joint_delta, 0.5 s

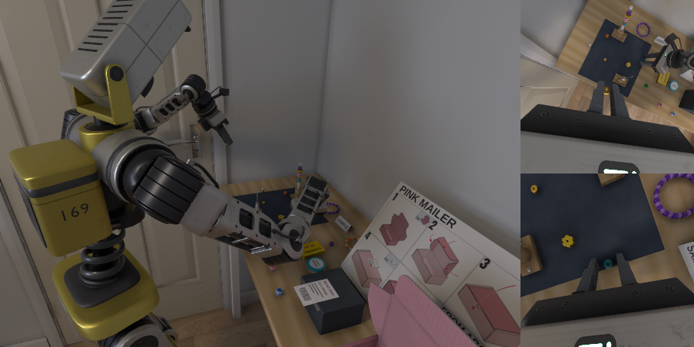R joints 44 12 -36 60 48 -70 145, 590 -90 18, 27 38 -88, 83 -56 0, 33. L joints 69 40 -49 123 -117 106 54, 449 140 295, 48 -11 -87, -22 -97 0, 12. Torso joints 449. Base. Camera -157 -646 648, 63 65 -44, 72 -69 0

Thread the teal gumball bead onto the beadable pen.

R498499500499496504504467 L500500500500500500500488 B500500500
